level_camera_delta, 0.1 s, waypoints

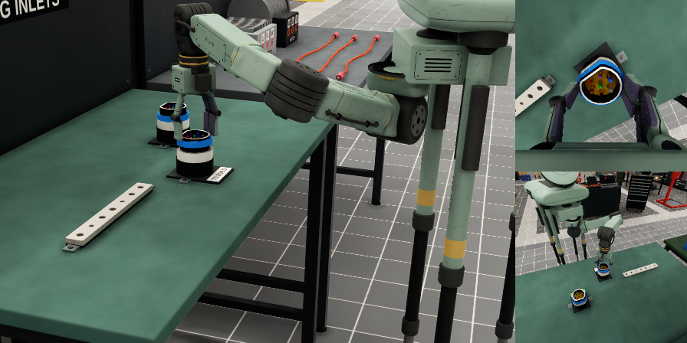R -129 507 1614, 0 100 0, 81 0 59, 72. Base. Camera 1460, 1 35 94, 100 -2 0

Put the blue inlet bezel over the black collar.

R500522500501499501495 B501500500
